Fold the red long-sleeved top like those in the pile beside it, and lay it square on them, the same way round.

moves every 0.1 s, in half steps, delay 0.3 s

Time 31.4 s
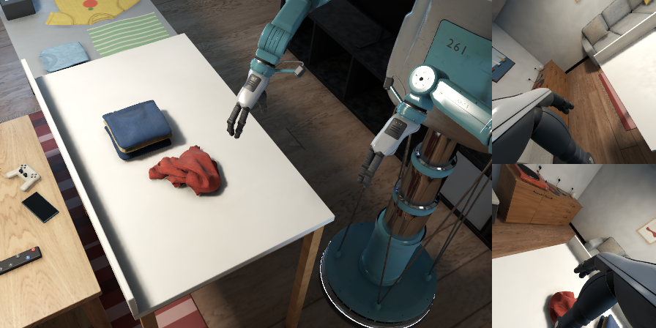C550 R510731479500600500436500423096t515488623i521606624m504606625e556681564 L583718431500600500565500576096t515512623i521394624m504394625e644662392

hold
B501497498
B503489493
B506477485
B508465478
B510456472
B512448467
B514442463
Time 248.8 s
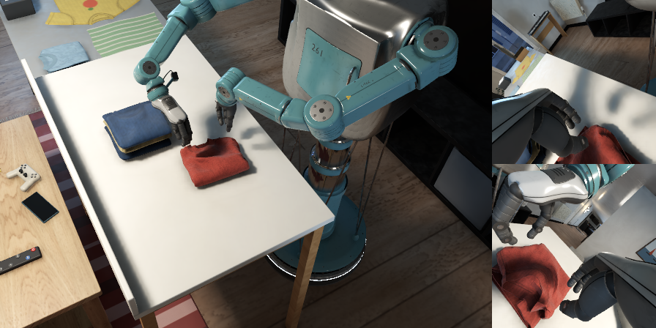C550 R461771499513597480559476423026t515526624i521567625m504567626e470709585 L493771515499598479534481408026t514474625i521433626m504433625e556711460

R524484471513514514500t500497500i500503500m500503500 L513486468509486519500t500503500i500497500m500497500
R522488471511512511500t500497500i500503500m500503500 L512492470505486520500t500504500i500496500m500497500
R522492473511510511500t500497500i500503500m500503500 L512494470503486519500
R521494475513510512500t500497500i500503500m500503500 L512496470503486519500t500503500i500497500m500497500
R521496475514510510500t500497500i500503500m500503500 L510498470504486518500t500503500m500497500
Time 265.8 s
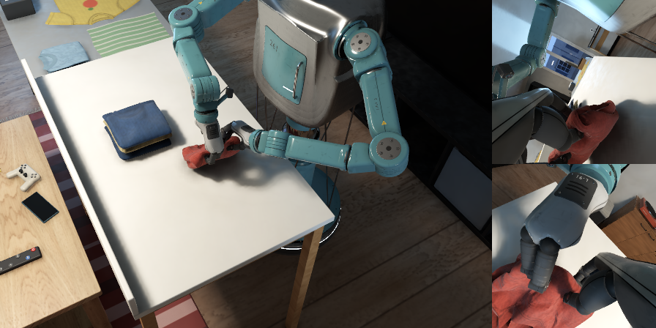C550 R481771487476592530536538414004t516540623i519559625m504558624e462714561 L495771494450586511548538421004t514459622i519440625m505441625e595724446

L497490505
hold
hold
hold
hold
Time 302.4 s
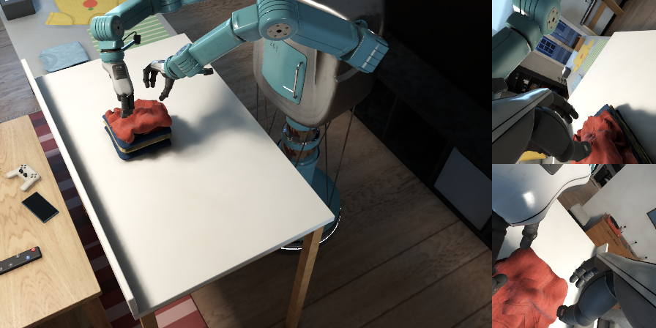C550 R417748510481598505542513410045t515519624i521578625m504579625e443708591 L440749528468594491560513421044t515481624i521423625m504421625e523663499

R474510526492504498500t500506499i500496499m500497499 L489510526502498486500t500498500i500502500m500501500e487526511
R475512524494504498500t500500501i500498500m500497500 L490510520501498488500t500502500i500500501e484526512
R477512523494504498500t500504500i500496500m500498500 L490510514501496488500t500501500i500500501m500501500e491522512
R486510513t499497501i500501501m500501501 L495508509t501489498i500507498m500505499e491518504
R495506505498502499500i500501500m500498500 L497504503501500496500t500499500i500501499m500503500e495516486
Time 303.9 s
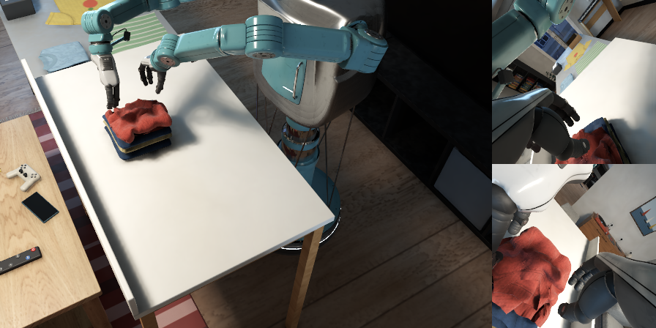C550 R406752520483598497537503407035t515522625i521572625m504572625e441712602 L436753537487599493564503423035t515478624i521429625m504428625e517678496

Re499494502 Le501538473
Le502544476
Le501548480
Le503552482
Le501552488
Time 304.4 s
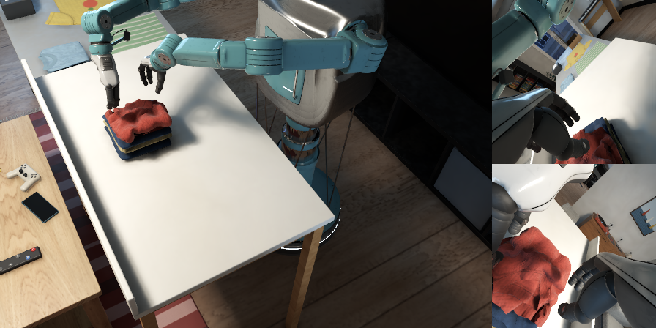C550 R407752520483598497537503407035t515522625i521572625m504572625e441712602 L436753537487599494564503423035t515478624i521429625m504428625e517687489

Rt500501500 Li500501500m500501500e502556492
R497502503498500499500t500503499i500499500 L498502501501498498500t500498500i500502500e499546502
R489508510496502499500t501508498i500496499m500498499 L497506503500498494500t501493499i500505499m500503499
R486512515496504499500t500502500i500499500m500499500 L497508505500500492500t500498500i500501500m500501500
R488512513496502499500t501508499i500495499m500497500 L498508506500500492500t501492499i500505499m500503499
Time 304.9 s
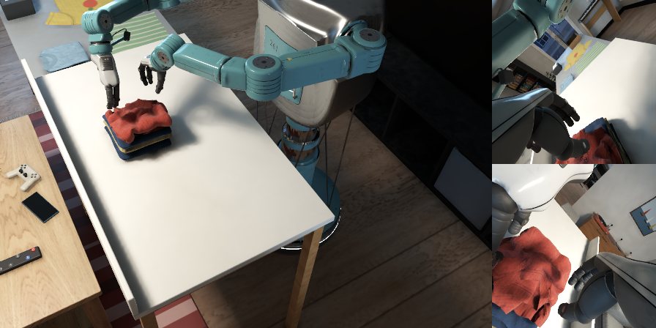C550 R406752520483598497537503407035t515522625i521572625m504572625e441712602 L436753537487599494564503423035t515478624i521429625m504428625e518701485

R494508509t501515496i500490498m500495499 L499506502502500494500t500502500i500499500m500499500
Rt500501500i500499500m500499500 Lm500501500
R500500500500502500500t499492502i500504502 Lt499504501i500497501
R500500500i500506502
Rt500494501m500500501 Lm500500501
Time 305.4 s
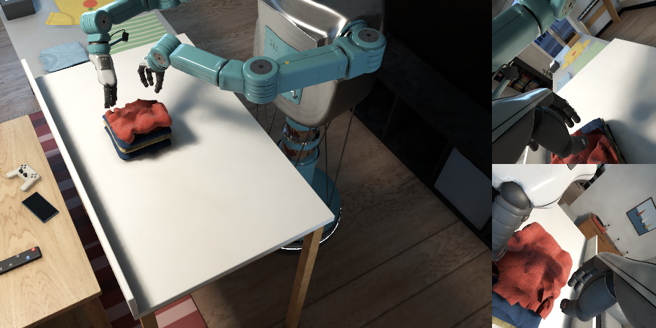C550 R404754523484598494536500407025t516529623i521568625m504570625e441713604 L435754538493600494565500424025t516472624i521433625m504431625e516704489

R501502498498498499500 L500500500498502501500
R503506497t500501500i500498500m500498501 L500500500495504503500t500499500i500501500
R505510497496498499500m500498500 L501502502495508505500m500501500
R507512498494498498500 L501502502494510507500i500502500
R505512497494498498500t500502500i500499500m500499500 L502506501492510506500t500499500i500501500m500502500
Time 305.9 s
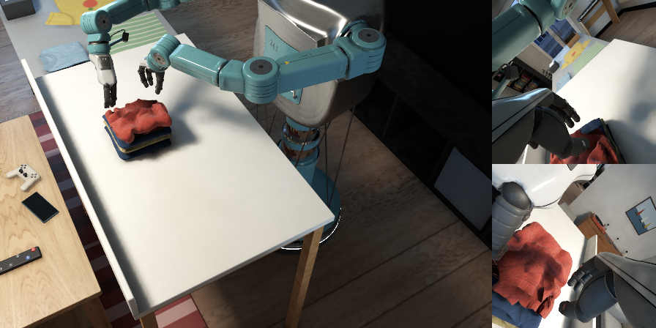C550 R404755523484598494536500407029t515525624i521569626m504569625e441714605 L436754538493600494564500423030t515476624i521431626m504430626e516704489

R505514497494498498500t500501500i500498500m500499500 L502508501492512508500i500502500
R505516497495498497500t500503499i500497499m500499499 L503510503492514508500t500497499i500503499m500502499
R502518499497498497500t500501500i500499500m500499500 L503512503490514508500t500499500i500501500
R500518500498498499500m500499500 L501514502490514508500t500498500i500502500
R500522500i500501500 L501518502490514508500t500495499i500504499m500502499
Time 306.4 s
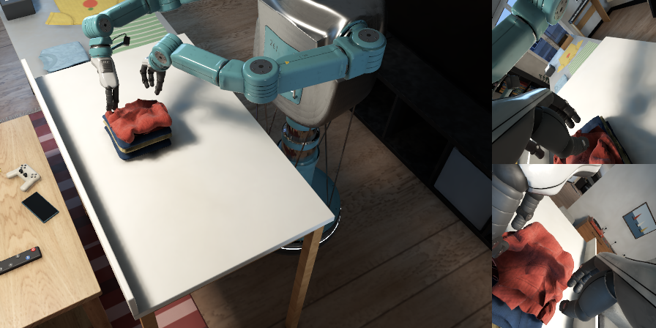C550 R405757522485598490537496407026t515526624i521567626m504567626e441717606 L436755538488599489559498419028t515475624i521432626m504432626e516704488

R500522500 L502520501492512508500t500499500i500501500m500500501
R500520500 L504520501492512508500t500495499i500503499m500502500
R500518500 L502526501495508505500t500502501i500498501m500500501
R500518500 L500534500
R500518500 L500538500
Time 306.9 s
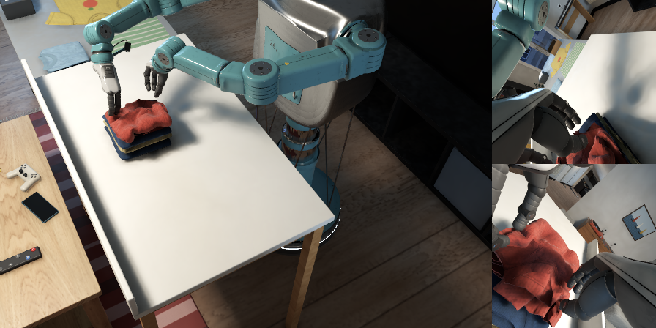C550 R406763522486598487538493408023t515528624i521566625m504566625e442720606 L436759539478596482547494412020t515470624i521437625m504434625e516705488

R500516500 L500538500i500499500
R500510500 L500528500e501524504
hold
hold
L500500500
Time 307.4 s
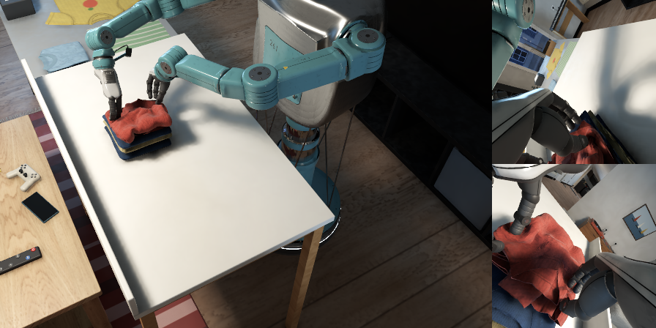C550 R406768521486598487538493408023t515528624i521566625m504566625e442722605 L436768539475595480544493410023t515472625i521435626m504434626e517710489

Rt500501500m500499500 Lt500499500i500501500m500501500
Rt500504499i500498499
R498500501t501510498i500494499m500497499 L499502502500502500500
R497500503t501519494i499489497m500494498 Lt500495499i500503499m500502499
R499500504t503526490i499484494m500491496 L499500504t501487497i500508498m500505499
R499500504t503527487i499482493m500489496 L499500504t502477492i499514495m500508497
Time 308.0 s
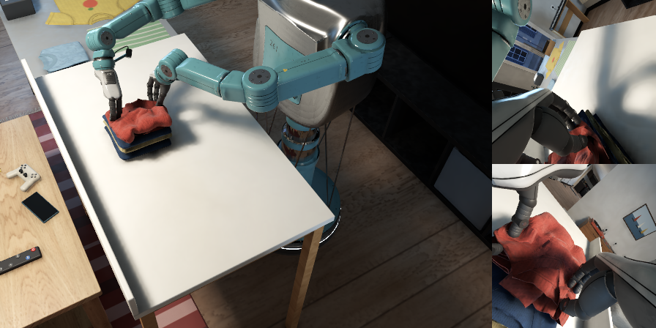C550 R406768522486598487538493408020t515530624i521565625m504565625e442722605 L436770539475595480544493410022t515472625i521435625m504435626e517712489

R499500504t502519491i500486494 Lt503471487i499518493m500510496
Rt503521489i500484493m501495498 L499502502t503475488i499517493m500510496
R499500502t503520490i499483493m501496499 L497502503t503484492i500513495m500506498
R499500504 L497500503t504481490i500517492m501505498
Rt502517492i498484494 Lt504483491i500517493m501504499
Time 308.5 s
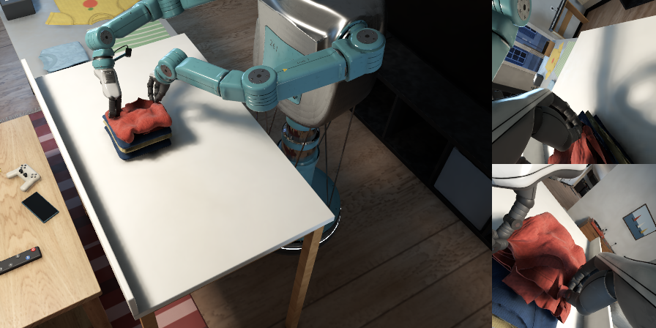C550 R405768523486598487538493408000t516545620i521557623m504554621e442722606 L436770539475595481543493410000t515453619i520445622m504444622e516712490

R499502504t503521489i500481492m500495498 L499500504m500505499
Rt503521490 L499500504t504485493m500504499
R499500504t503525487i497479491m500493498 Lt504483490i495512494m500507497
R499500502t504522487m500492497 L499500502t503485492m501508497
Rt504516490i496490495 Lt500517509i498491505m500497503
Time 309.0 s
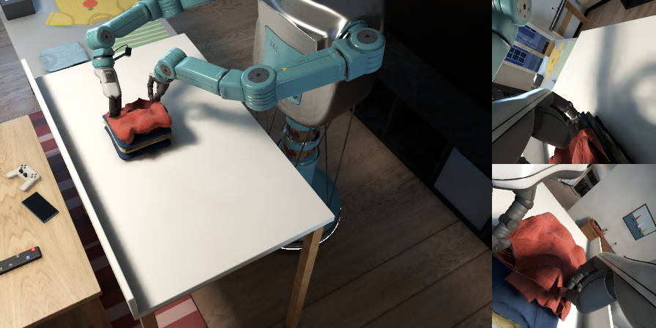C550 R405768523486598487538493408000t516547620i525555623m505553622e442722607 L435770540475595481543493410000t516446617i525453621m504447622e516712491

Rt504515491i497489495m501491496 Lt502515509i501491505m501501502
Rt501485508i499508505m500501502 Li502491506m501503502
Rt501486508i500506504m500499502 Lt502513508i501494505m501504501
R500498500t501488508i500504504m500498502 L500498500t502511506i500499502m501505500
R500494500i500501502m501496501 L500494500t501510505i499502500m501505499
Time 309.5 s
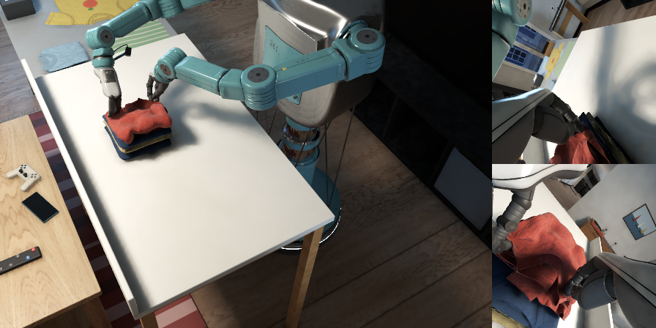C550 R405768524486598487538493408000t514557616i521546621m504553623e442722607 L435770541475595481543493410000t513443618i521453622m503447625e516712491

R499490502t501492505i499498500m501495500 L499490502t502508504m501504498
R499488502t502494503m501497499 L499486502t503496497i498511495m501508495
R497488503t503506496i498487495m501492496 L497486503t505483489i497520490m502513492
R497488503t505519487i497478489m501487492 L497486503t506477484i496525486m502516491
R497490505t506525483i495474486m502485491 L497488505i497523487
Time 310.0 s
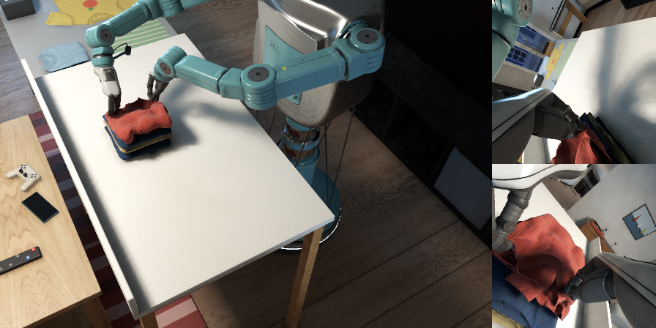C550 R405767524486598487538493408000t514554621i522550625m504552627e442722607 L435769541475595481543493410000t514444620i522450625m503449627e516712491

R496490507t506526484 L497488505t507479486i497520488m503512493
R494492507t504506498i499492495m503495497 L496490507
R494494509t503499502i500497497m502497499 L495490509
R494494509t502496503i500500498m502498499 L495492511t504491496i498510495m501506496
R493494511t500497502 L495492511t502496499i499507496m500504497
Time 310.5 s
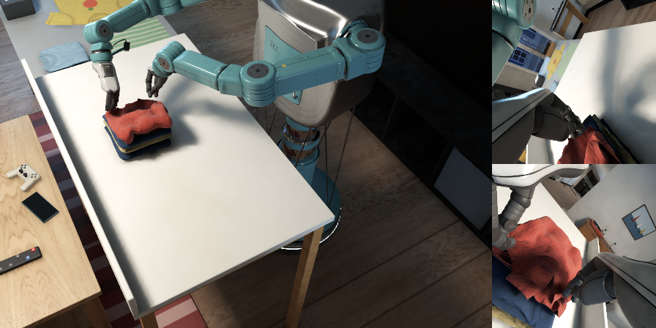C550 R404764525486598487538493408000t513557619i521545624m502549624e442721608 L434765542475595481543493410000t514442618i521455623m504452625e515710492

R494496509t499492503i500501500m501499499 L495494511t501502502i500503497m500502498
R494498509t498489503i500502501m500499499 L494496509t500507505i499500498m500501500
R494500507i501502501 L496498507t499512506i499496500m500499501
R497500503i501501501 Lt499513505i500496500
Rt497490503m500499500 Lt499515505i501496501m500499500
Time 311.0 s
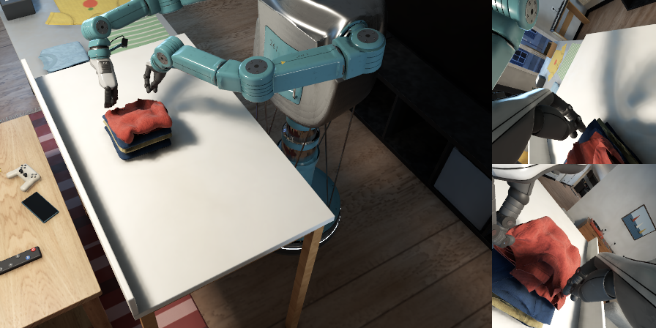C550 R402763527486598487538493408000t515556621i523548623m504551626e441720609 L433763545475595481543493410000t514443619i523455622m503451625e514709495

Rt497491503i501501502 Lt498515505
Ri501502502 Li501497502
Rt497491503i501502501 Li502497502
Rt496488503i501503501m500501500 Lt497515504
hold
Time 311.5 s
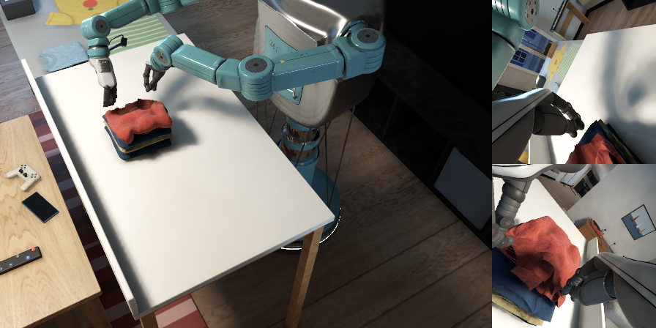C550 R402763528486598487538493408000t514554620i524548625m503550626e441720609 L433763545475595481543493410000t514443621i523451623m503450626e514709496

Rt496491502i502502501m500501500
Rt496490503i502502501 Lt496514504
Rt495491503 Lt496511503i502499501m501500500
Rm500501501
Rt495492502
Rt495492502 Lt495511503m499500500
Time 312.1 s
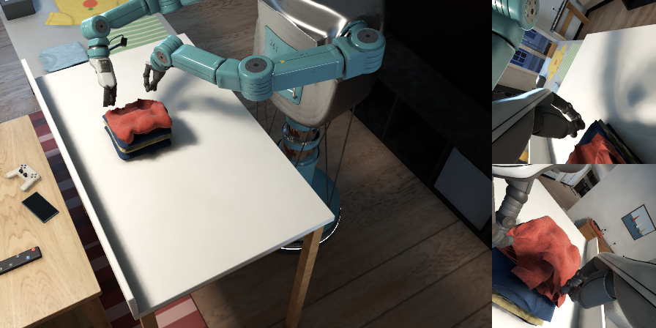C550 R402763528486598487538493408000t514553620i526549625m503549625e441720609 L433763545475595481543493410000t514445621i524451623m503450626e514709496

Li501498501
hold
Rt495493502
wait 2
Lm500498501
Li500499500
hold
Ri502502500
hold
Rt494493502
Lt496508502
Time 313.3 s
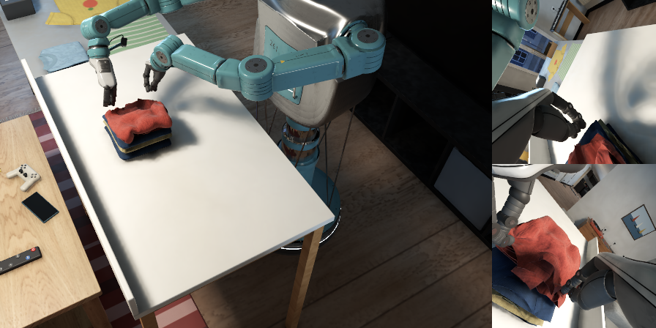C550 R402763528486598487538493408000t514552619i526549625m503549625e441720609 L433763545475595481543493410000t514448622i526450624m503451626e514709496

hold
Rm499502501
Li499500500
Li499500500
Li500501500
Li501500500
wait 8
Li499500500
hold
hold
hold
Lt496508502
hold
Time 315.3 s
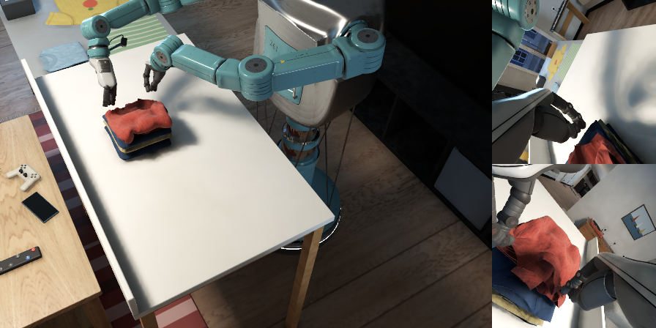C550 R402763528486598487538493408000t514551620i526547625m503548625e441720609 L433763545475595481543493410000t514449621i525450624m503452625e514709496

hold
Lt496507502
Li501500500
hold
Lm499498501
hold
hold
hold
hold
Li499500500
Lm500498501
hold
Rt495493501
hold
Rt495494501
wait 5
R501498498i503504501m499502501 L501496498498500501500i501500500m499498501
R501494496501500498500t495493502i502505501m499503501 L501494498t496508502i500499500
R503492497t495488503i503508503m499507502 L501492496496500501500t495513502i501495501m499494501
R503494497499500498500t495487503i503509503 L501494496496500501500
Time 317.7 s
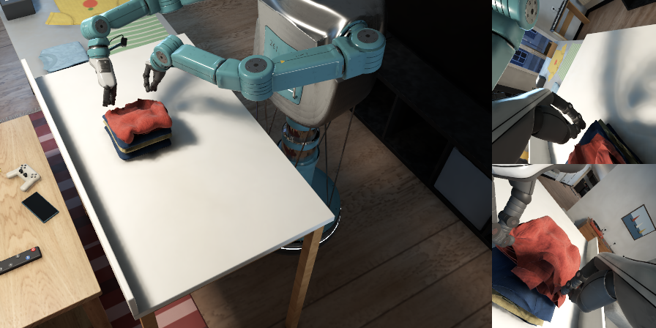C550 R402763528486598487538493408000t514550619i526547625m503548625e441720609 L433763545475595481543493410000t514449621i526450624m503452626e514709496

R503494497499500498500t495482503i503513503m499511502 L502494494493500502500t496518503i501491501m499490502
R503496495t499493501i499506501m501504500 L502494494493500502500t499508501i499496500m500496500
R504496493501498498500t502492501i498506500m501507499 L502494492493502502500t502508501i499494500m501493500
R504496493501498496500t503499501i497504500m501502499 L502496492493502502500t503501500i498498500m502498499
R505498491t503494501i498508499m501506499 L503500490t503506500i498493500m501493499
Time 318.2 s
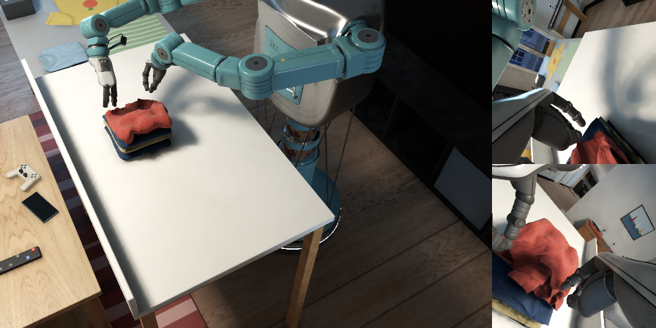C550 R402761527488598487538492408003t509538622i529556627m501556627e441719608 L433761544474594477543490410002t510462623i527445625m501445627e514707495

R506502491t502500501i499507500m501501500 L503502488498500501500t502501500i499498500m501497499
R507504489t502495501i499510499m501506500 L502504486t501505500i499494500m501494499
R507506489t502499501i499502499m501501500 L502506486t501502500i498497500m501497500
R505508491t501495501i498504499m500505500 L503508490t501504500i498496500m501496500
R503510495t501497500i498502499 L502510494
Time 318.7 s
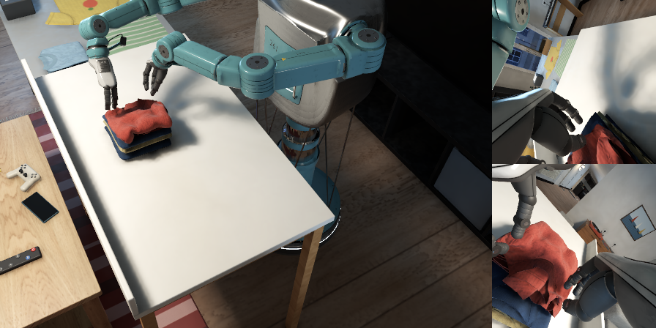C550 R404761525490599487539492408017t512530623i525561627m503563626e441719606 L433761542472592472543486411018t513470624i524437625m503437626e514705494

R502512499m500503500 L501512498m500498500
R500514500 L500516500t501501500i499499500e502516501
R500516500t501500500i499500499m501500499 L500518500e499522504
R500518500 L500518500e501522502
R500518500i499500500 L500518500
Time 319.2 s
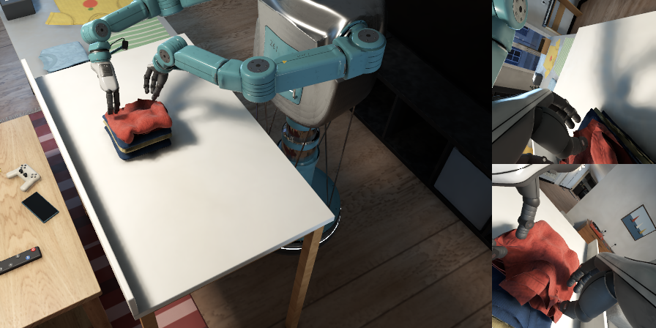C550 R405763523490599487539492408026t514526624i522567626m503568626e442720605 L434763539472592472543486411026t514474624i522433625m504433626e515706492

R500518500 L500518500
R500516500 L500518500
R500514500 L500516500
R500508500
L500504500
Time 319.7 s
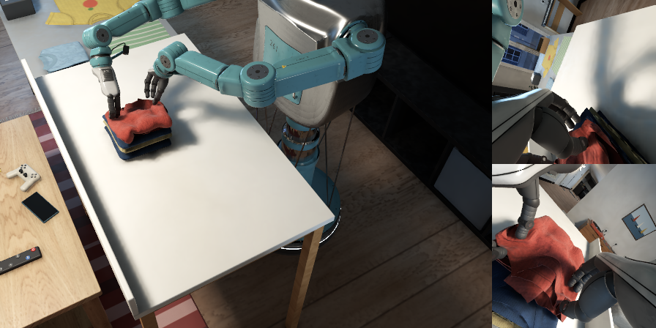C550 R405767523490599487539492408026t515526624i521568625m504567625e442722605 L434768539472592472543486411027t515474624i521432625m504432626e515711493

hold
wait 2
R500502500
R500504500 L498502499
R500506500 L498504499
R498506499 L498504499
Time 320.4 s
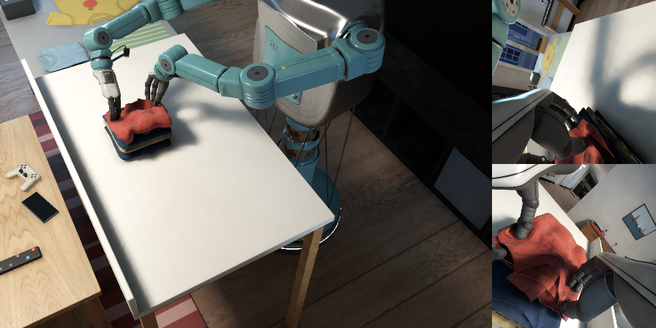C550 R405769523490599487539492408026t515526624i521568626m504567625e443723604 L434770539472592472543486411027t515474624i521432625m504432626e515712493

L498504499
R500504500 L499504498
R500504500 L501504498t501499501
Ri500498500m499499501 L501504498m500502500
R500504500t501505499i500495499m500499500 L498504499t501497500i500501500
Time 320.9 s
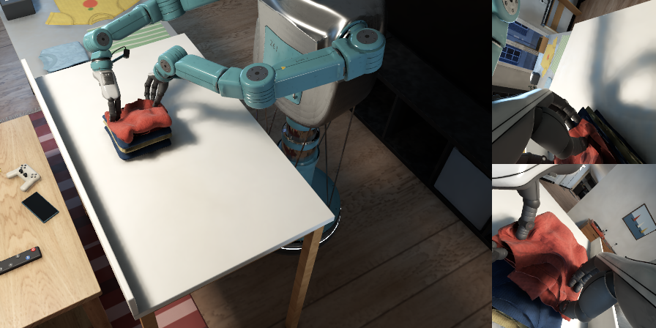C550 R405770523490599487539492408026t515526624i521568626m504567625e443723604 L433771539472592472543486411027t515474624i521433625m504432626e515713493

Rt502515496i500489497m500496498 L498504499t501486496i500508498m500506498
R498504499t502522493i500485495m500493497 Lt502478493i499514496m500508497
R498504499t501515496i500490497 Lt502484495i499510498m500506498
Rt500505499i500496499m500497500 L498502499t500499500i500501500m500501500
R500502500t500499501i500500501m500500501 Lt499508503i501495502m500498502
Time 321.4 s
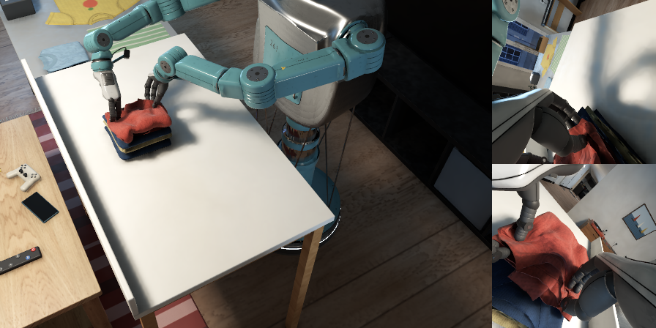C550 R405771523490599487539492408013t516535622i521560624m504565624e443724604 L433771539472592472543486411016t515467623i521437624m504436625e515713493

R500504500t500496502i500501501 L500502500t499508503
Rt500496502 L501504498t500506502i500497501
R498504499t499496502m500500501 Lt500502501i500499501m500501500
Rt499496501i500502501 L499504498t500501501
R500504500 Lt500502501i500499501
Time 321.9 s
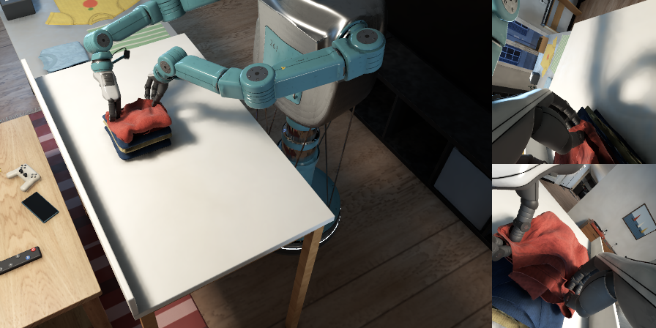C550 R405771523490599487539492408005t516539622i521557624m504561624e443724604 L433771539471592472543486411010t515464623i521440624m504438625e515713494

Rt500497501
R498506499i500502501 L499504498
Rt500498501
Rm500501501
hold
Ri500503501 Lt500503500
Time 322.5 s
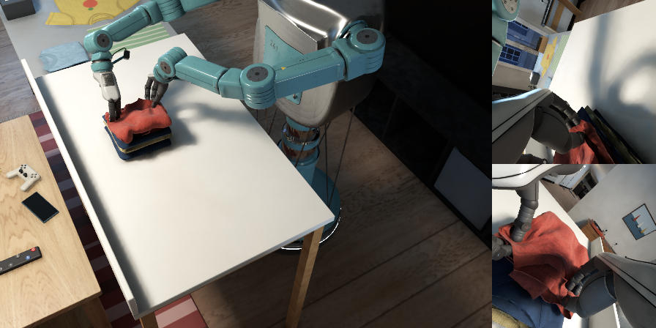C550 R405771523490599487539491408011t515534624i521558624m504561624e443724604 L433772539471592472543486411011t515465624i521440625m504439625e515714494

Rt500497500i500505501m500502500 L499506498t500504501i500497501m500498501
Rt500496500i500506501 Lt500505501m500497501
Ri500506501m500502501 L499504498i500496501m500497500
Rt500497501i500506501m500502501 Lt501504501i501495501
Rt500500501i500503501m500500501 Lt501502501i501497501m500501500
Rt501504499i500499500 Li501497501m500501500
Rt501511497i500494499m500497499
Rt501512496i500493498m500496498 L500506500
Lt500499500i500499501m500502500
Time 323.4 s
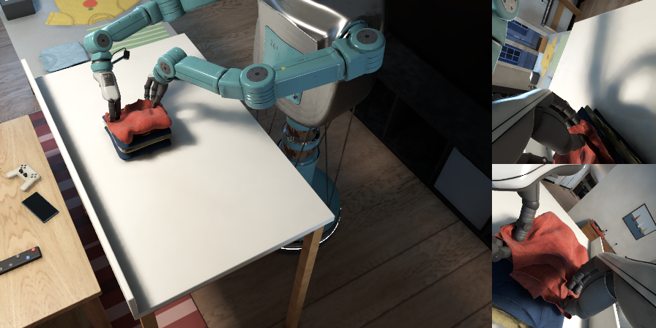C550 R405771523490599487539492408017t515531624i521562625m504563625e443724603 L433772539471592472543486411016t515469624i521438625m504437625e515714494

Rt501512496i500492497m500495499 Lt500495499i500501500
R499506502t501511496 Lt501489497i499505498m500503499
Lt501487496i499507497m500504498
Rt501508497i499494498 Lt501491498i500505499m500502499
R498506501t501505499i499496499 Lt501495499i500502500
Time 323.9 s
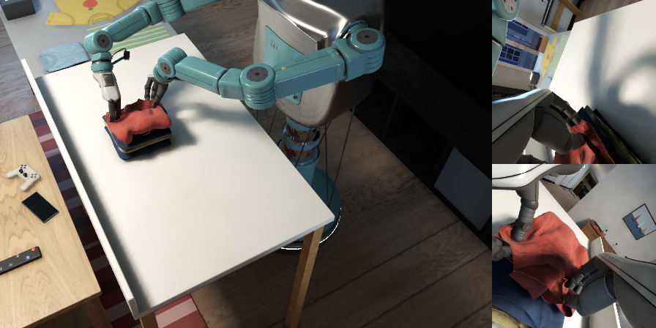C550 R405772523490599487539492408001t516541621i521556623m504559624e443724603 L433772539471592472543486411013t515467624i521439625m504439625e515714494

Rt501504499
Rt501509497i500493498m501496499 Lt502490496i500506498m500503499
Rt501511496i500492497m501495499 Lt502489496
Rt503519491i499486494m501492497 L498506499t503482492i500511496m501506498
Rt503522489i499484493m500492496 Lt503480491i499513495m501505498
Rt504528485i499480490m500490495 Lt505471484i499519491m501508496
R498506501i500479490m500490496 L500504500t505470484i499520490m500508496
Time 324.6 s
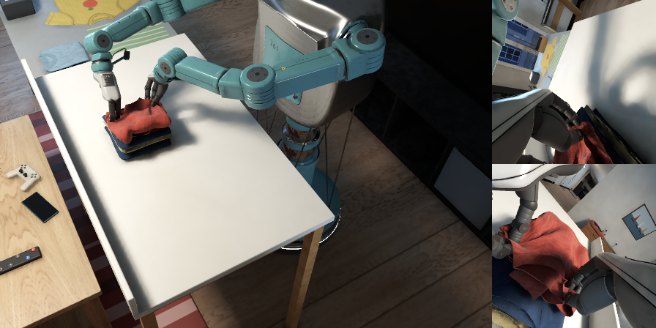C550 R405772523490599486539491408001t516542622i521556624m504559624e443724603 L433772539471592472543486411001t515459622i521444624m504443623e515714494

Rt504529484i499478490 Li500521490
Rm501490496 L498504499t507470484
Ri499477489 Lt507470483i501522489m500509496
Rt505530483m501489495 Lt506470483
hold
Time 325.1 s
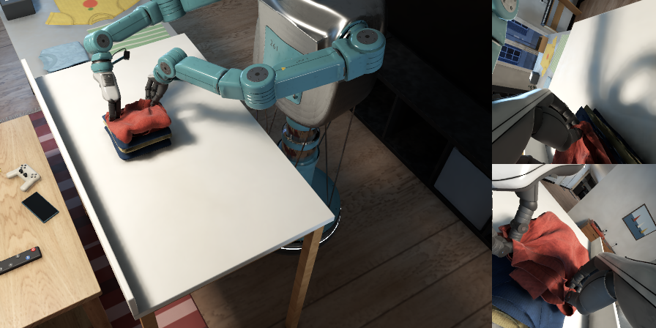C550 R405772523490599487539491408000t515543622i520556624m504556623e443724603 L433772539471592472543486411000t513457622i518444624m504445623e515714494

hold
Rt504531483i498477489 Lt506470483i498522490
hold
Li498522489
Lt506469482m502509496
Ri498476488 Li498522488
Lm501509496
Li498522489
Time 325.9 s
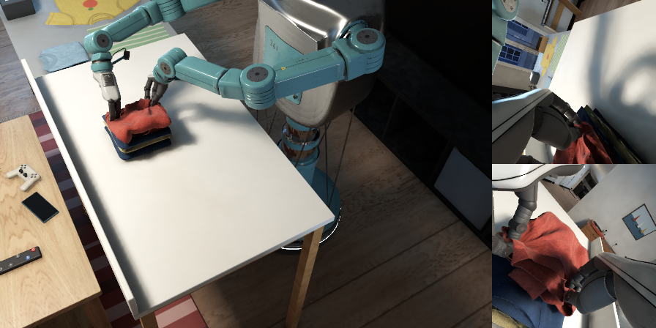C550 R405772523490599486539491408000t516542622i521555625m505555624e443724603 L433772539471592472543486411000t514457622i521445624m503447623e515714494

Rt505532482m500489495
Lt506468482
hold
hold
Li498523488
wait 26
R499504502 L500502500
R499500502 L499498502
R497498503 L499496504
R497496503 L501494504
R497494505 L500494506t504474487i497519491m501507497
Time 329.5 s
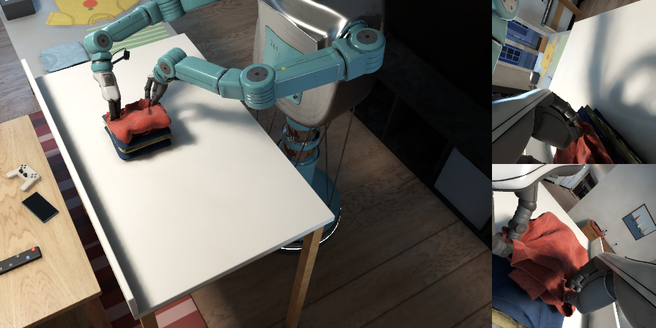C550 R405771523490599487539491408000t516542622i521555625m506555624e443724603 L433772539471592472543486411000t515457622i522445624m504447623e515714494

R497494505 L498494506t503480491i498514494m501505498
R497496505 L498496508t502487495i498510496m500503499
R497498505 L497498510
R495498505 L497498512t502486495
R494498507 L497498512
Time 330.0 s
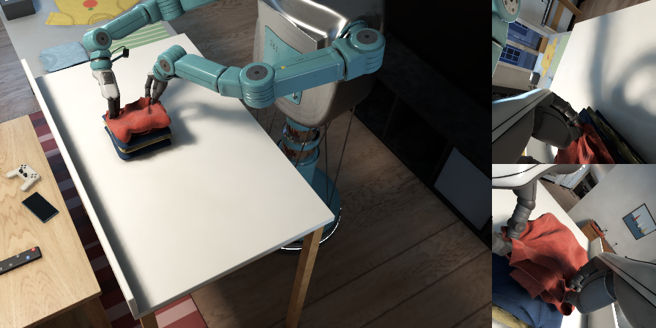C550 R404770524490599487539492408000t516542622i521555625m506555624e443723604 L433770540472592472543486411000t515457622i523445625m504447624e515713494

R494500509 L497498512
R494500509 L497500512
R495500509 L497500512
R496500507 L497500510
L498500506
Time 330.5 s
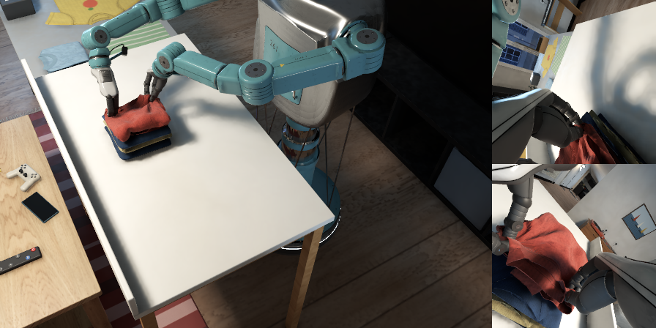C550 R403770526490599487539492408000t516542622i521555625m506554624e443723605 L432770542472592472543486411000t515457623i522445625m504446624e514712497

R498500501
hold
hold
hold
hold
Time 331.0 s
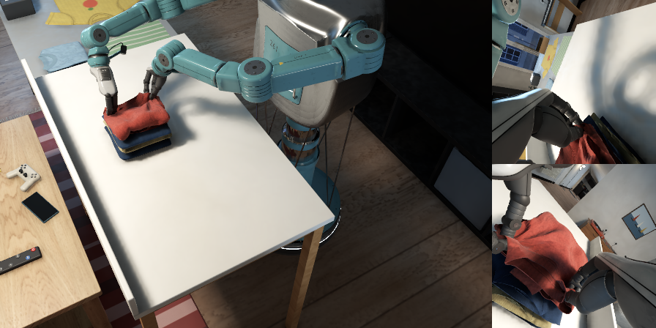C550 R402769527490599487539492408000t516542622i521555625m506554624e443723605 L432770544472592472543486411000t515457623i522445625m504446624e514712499

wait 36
Rt504531484i498477489m499490495 Lt502487495
Rt502520491i499485493m499494497 Lt502493498i498507498m501502500
Rt500502499i500497498m499501500 L498500501t501503500i499501500m501498501
R499502502t499493502i499503500m500504501 L497500503t501507501i499498500m500497501
R499502504t499491502i499505500m500506501 L499502504t501509501i500496500m500494501
R499500504t499490502i499505501m500506501 L499500504t501508501i500495500
R499498504t500493501i500505501 L499500504t500506500i500496500m500496500
Rt500497500 Lt500503500
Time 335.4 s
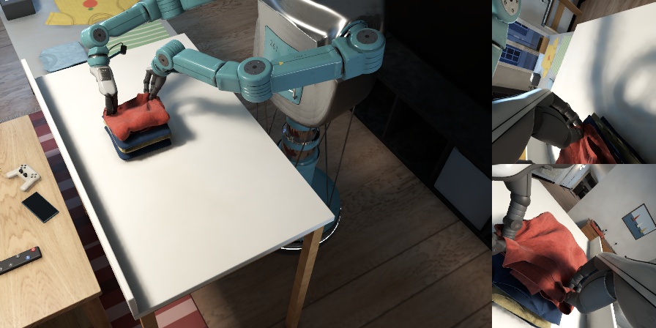C550 R402770527490599487539492408000t516541623i521556625m504556624e443723605 L431770545472592472543486411001t514460624i521444625m504445625e514712499

R499500504t500498500i500503500m500503500 L497500503t500503500i500497500m500497500
Rm500502500
R499500502t500497500i500503500m500503500 L499500504t500504500i500496500m500496500
R499498502 L499500504t500503500
R499498504t500497500i500503500m500503500 L499498504t500504500i500496500m500496500
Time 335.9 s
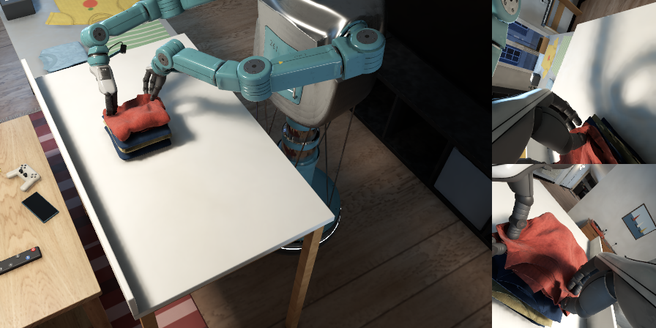C550 R402769528490599487539492408016t515531625i521562626m504562625e443723606 L431770545472592472543486411015t515468624i521439625m504439625e513712500

Rt500497500i500503500m500503500 L499498504
R498500501
hold
R500496500 L500498500
R500490500 L500490500
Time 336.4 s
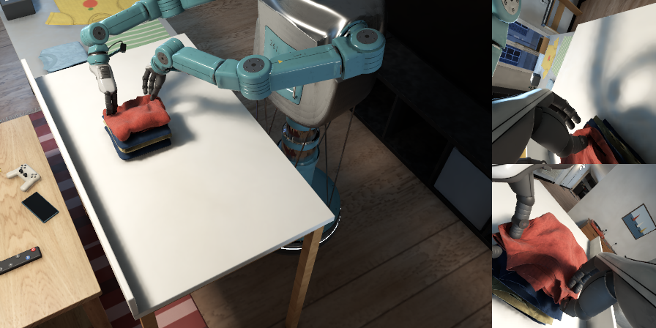C550 R401769529490599487539492408023t515528625i521566626m504566625e442723607 L431769546472592472543486411024t515472624i521434625m504434625e513712501

R500480500 L500480500
R502470501 L500470500
R504460501 L502460499
R506452500 L507450498
R509444498 L509444498
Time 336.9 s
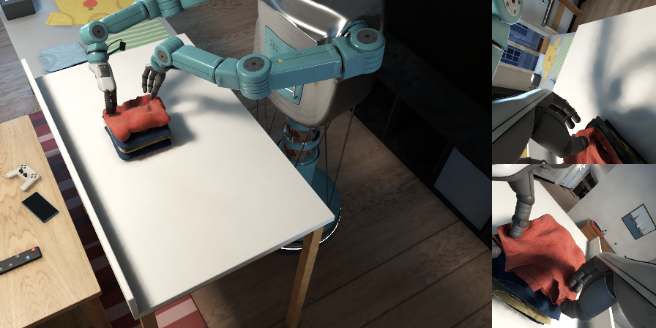C550 R401767529490599487539492408026t515526625i521567626m504568625e442722607 L431767547472592472543486411026t515474624i521433625m504433626e513711501

R511442499 L511442499
R513444499 L513444497
R513450497 L515450500
R513460497e496478507 L513460499
R509472498 L509472498
